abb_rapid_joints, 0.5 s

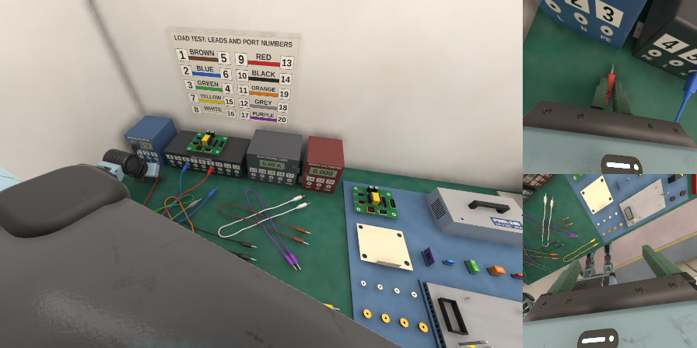R joints 130 43 -75 104 -61 115 -110, 377 -211 493, 0 0 -100, 0 -100 0, 110. L joints 5 50 14 82 44 -58 12, 408 664 16, 45 23 -86, 43 -90 -1, 11. Torso joints 493. Base. Head 28 47. Camera 117 36 616, 60 31 -73, 46 -89 0
T_ROB_R: MoveAbsJ [129.7,42.7,-75.3,103.6,-61.4,115.3,-110.1], vmax, fine, tool0;
T_ROB_R: g_MoveTo 110.0;
T_ROB_L: MoveAbsJ [5.5,50.2,14.5,81.7,44.1,-57.9,11.5], vmax, fine, tool0;
T_ROB_L: g_MoveTo 10.9;
Set_torso [492.5];
Set_base [0.0,0.0,0.0];
Set_head [27.5,47.1];

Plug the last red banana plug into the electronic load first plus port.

T_ROB_R: MoveAbsJ [129.7,42.7,-75.3,103.6,-61.4,115.3,-110.2], vmax, fine, tool0;
T_ROB_L: MoveAbsJ [2.0,52.5,18.3,91.8,44.2,-64.4,16.4], vmax, fine, tool0;
T_ROB_L: g_MoveTo 0.0;
Set_base [0.0,0.1,0.0];
